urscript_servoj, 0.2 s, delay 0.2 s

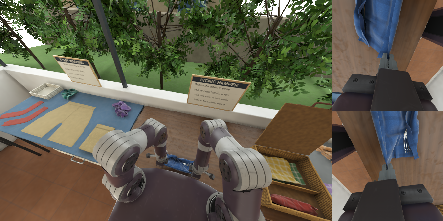R joints -21 37 62 98 0 -17 -66, 249 -118 83, 0 0 -100, 100 -5 0, 4. L joints -20 14 96 70 -21 0 -52, 257 117 81, 0 0 -100, -100 5 0, 6. Torso joints 886. Base. Head 15 48. Camera 18 21 961, 64 17 -74, 26 -97 0
servoj([-0.3614, 0.6509, 1.0832, 1.7079, 0.0008, -0.3036, -1.1585]) # right
rq_move(244) # right
servoj([-0.3477, 0.2470, 1.6779, 1.2227, -0.3658, -0.0067, -0.9026]) # left
rq_move(238) # left
set_torso([0.886])
set_base([0.000, 0.000, 0.0000])
set_head([0.2618, 0.8389])

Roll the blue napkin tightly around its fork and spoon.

servoj([-0.3768, 0.6789, 1.1047, 1.6922, 0.0028, -0.3368, -1.1449]) # right
rq_move(238) # right
servoj([-0.3667, 0.3325, 1.6139, 1.2766, 0.0331, -0.0837, -1.2827]) # left
rq_move(237) # left
set_torso([0.885])
